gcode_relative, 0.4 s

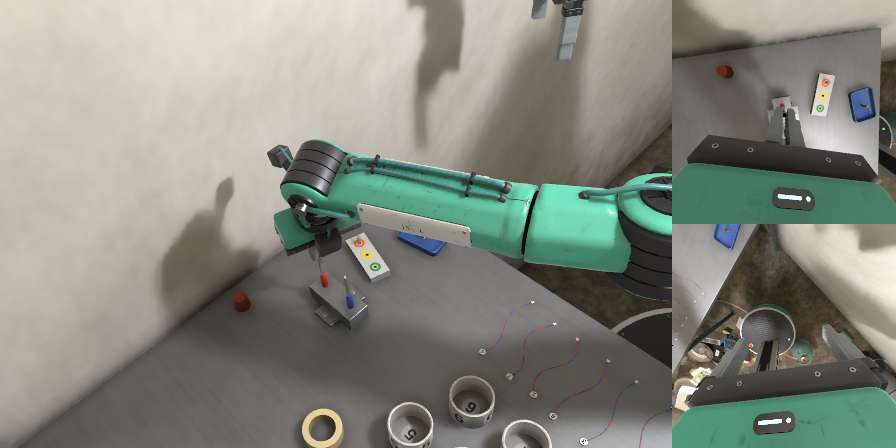R 435 -249 299, 0 0 -100, 0 -100 0, 110. L 826 -25 123, 10 -28 -95, -94 -34 0, 5. Camera 765 568 818, 3 -68 -73, -99 7 -11

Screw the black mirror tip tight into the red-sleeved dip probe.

T1 G91 G1 X-0.3 Y-0.5 Z0.1
T2 G91 G1 X0.0 Y-0.4 Z0.0 A0.0 B0.1 C0.3 S15.5
